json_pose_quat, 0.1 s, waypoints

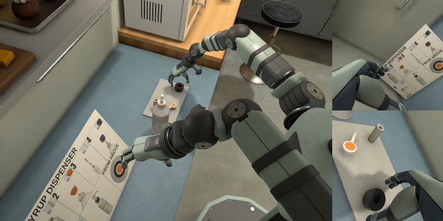R 445 -568 61, -21 -3 -98, 96 15 -21, 68, tips 13 -1 105, 20 80 106, 5 80 105, -8 34 55. L 502 72 438, 0 0 -100, -100 0 0, 81, tips 13 10 103, 18 -89 104, 3 -89 105, -11 -90 102. Base. Camera 462 347 989, 2 -62 -79, -99 -12 7
{"right": {"position": [0.445, -0.568, 0.061], "rotation": [0.070, -0.645, -0.756, 0.081], "gripper": 0.068, "thumb": [0.013, -0.001, 0.105], "index": [0.020, 0.080, 0.106], "middle": [0.005, 0.080, 0.105], "ring": [-0.008, 0.034, 0.055]}, "left": {"position": [0.502, 0.072, 0.438], "rotation": [0.000, 0.707, -0.707, -0.001], "gripper": 0.081, "thumb": [0.013, 0.010, 0.103], "index": [0.018, -0.089, 0.104], "middle": [0.003, -0.089, 0.105], "ring": [-0.011, -0.090, 0.102]}, "base": [0.000, 0.000, 0.000]}

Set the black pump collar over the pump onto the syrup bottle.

{"right": {"position": [0.445, -0.569, 0.037], "rotation": [0.071, -0.645, -0.756, 0.080], "gripper": 0.055, "thumb": [0.013, 0.006, 0.105], "index": [0.020, 0.074, 0.106], "middle": [0.005, 0.071, 0.105]}, "left": {"position": [0.502, 0.071, 0.438]}}
